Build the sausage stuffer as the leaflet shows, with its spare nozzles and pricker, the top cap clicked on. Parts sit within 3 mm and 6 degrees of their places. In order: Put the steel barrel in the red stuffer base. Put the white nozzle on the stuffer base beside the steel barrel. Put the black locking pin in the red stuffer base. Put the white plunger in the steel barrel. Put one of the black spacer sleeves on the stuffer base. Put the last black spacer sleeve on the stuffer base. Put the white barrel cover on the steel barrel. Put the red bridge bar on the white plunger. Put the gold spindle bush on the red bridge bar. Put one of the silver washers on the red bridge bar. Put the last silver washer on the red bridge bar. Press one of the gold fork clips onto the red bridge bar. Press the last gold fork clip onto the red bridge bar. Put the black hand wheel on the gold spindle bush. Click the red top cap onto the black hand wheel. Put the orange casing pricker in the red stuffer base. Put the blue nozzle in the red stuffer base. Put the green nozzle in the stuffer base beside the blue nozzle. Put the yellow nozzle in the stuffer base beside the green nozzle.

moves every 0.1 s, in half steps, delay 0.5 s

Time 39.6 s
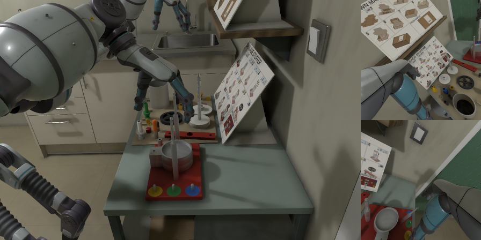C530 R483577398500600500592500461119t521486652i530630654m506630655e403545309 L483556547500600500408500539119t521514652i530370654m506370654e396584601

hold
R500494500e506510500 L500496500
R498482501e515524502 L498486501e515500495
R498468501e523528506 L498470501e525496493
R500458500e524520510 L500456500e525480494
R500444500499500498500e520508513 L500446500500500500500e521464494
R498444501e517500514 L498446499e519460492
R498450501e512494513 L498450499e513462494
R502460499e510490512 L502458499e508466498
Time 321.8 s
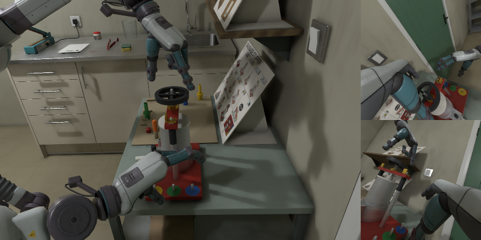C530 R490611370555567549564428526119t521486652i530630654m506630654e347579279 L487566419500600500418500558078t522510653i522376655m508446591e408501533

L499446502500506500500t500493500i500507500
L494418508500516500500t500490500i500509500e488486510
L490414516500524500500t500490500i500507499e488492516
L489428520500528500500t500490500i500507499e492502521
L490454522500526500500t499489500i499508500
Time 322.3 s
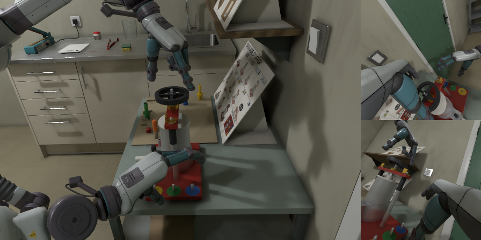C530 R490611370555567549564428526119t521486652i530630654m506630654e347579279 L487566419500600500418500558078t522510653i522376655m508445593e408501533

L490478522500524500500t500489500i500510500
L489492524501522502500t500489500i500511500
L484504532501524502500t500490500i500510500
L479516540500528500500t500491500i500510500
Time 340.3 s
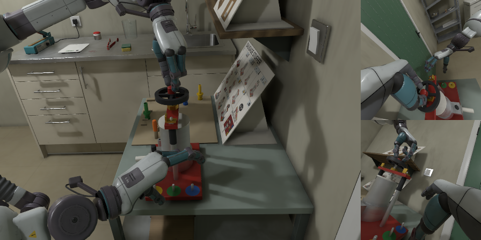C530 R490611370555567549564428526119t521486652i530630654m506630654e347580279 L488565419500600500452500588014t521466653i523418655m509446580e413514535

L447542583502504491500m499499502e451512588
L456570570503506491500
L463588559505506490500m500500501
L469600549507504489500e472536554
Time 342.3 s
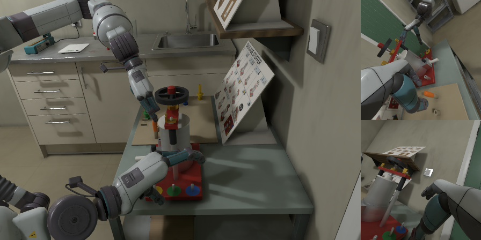C530 R490611370555567549564428526119t521486652i530630654m506630654e347580278 L465613459524597510460500591026t521474654i522410655m508446593e392530575

L508550500499502498500t500492500i501508500
L507552502t500489500i501511500
L505532503t500489500i501511500
L502514501t500489500i501511500
Lt500498499i500503499
Lt500493498i501508498m500500498
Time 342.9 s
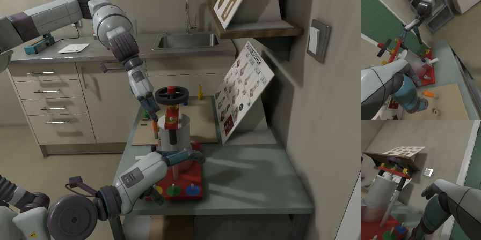C530 R490611370555567549564428526119t521486652i530630654m506630654e347580278 L465616458524597510460500592023t521472654i522412655m508446593e394533574

Lt501488496i502513496m500501496
Lt502484495i503516495
Lm500500496
Lt502484495i502515495m500500496
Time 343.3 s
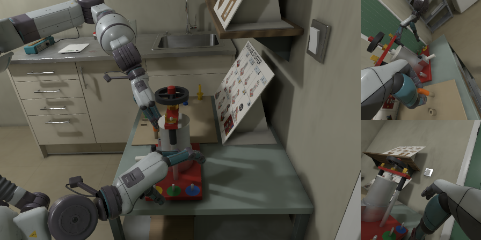C530 R490611370555567549564428527119t521486652i530630654m506630654e347580278 L466622459524596510460501592004t521460654i524424655m508446593e394536574

Li502515495m500500496
Lm500500496
hold
Lm500500496
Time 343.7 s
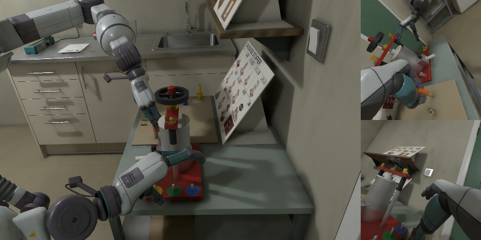C530 R490611370555567549564428526119t521486652i530630654m506630654e347580278 L466622459525596509460501592002t521459653i524426655m508447589e394536574

hold
L500496500m500500497
L500478500m500499498e499482496
L500456500e494470500
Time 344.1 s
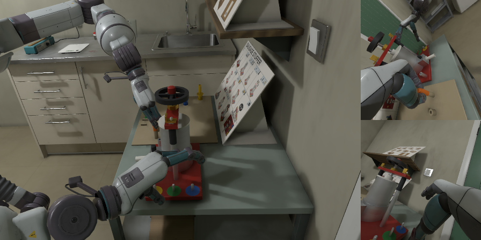C530 R490611370555567549564428526119t521486652i530630654m506630654e347580278 L466622459525596509460501592002t521459653i524426655m508446584e394536574

L500444500500502500500m500498498
L498450501500504500500
L500468500500508500500
L503484495500514500500
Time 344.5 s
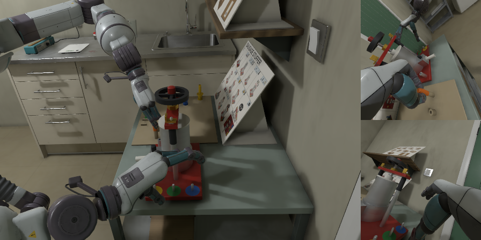C530 R490611370555567549564428526119t521486652i530630654m506630654e347580278 L466622459524596509460501592002t521459653i524426655m509446581e394535574

L508492477501524502500
L514490456501534502500
L520484435499538502500e544508451
L522482427499540502500e548516446
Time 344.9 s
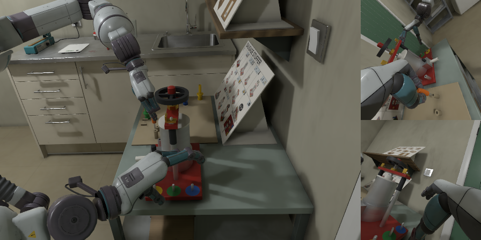C530 R490611370555567549564428526119t521486652i530630654m506630654e347579279 L466612459525596509462501593003t521459653i524426655m509444579e392530575

L519486432501534502500e547520446
L517492445500526500500e538518453
L511510467
L503524489t503485495
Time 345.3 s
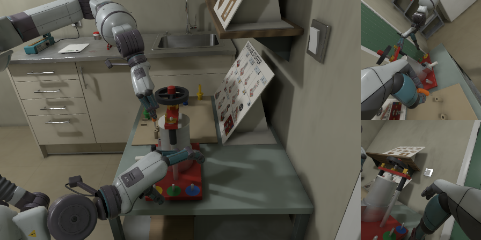C530 R490611370555567549564428527119t521486652i530630654m506630654e347579279 L468609453526597504480501598003t521459653i524426655m509444579e397531569

L500522500500500500500
hold
hold
hold
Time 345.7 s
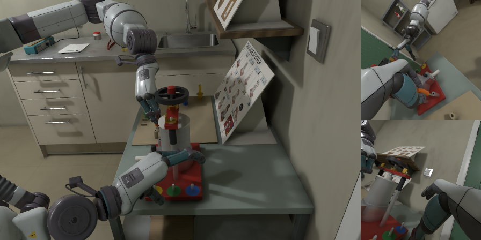C530 R490611370555567549564428526119t521486652i530630654m506630654e347579279 L472607439525597499502501600003t521459653i524426655m509444579e405534560

hold
hold
L501506502496500501500
L502516501494500500500
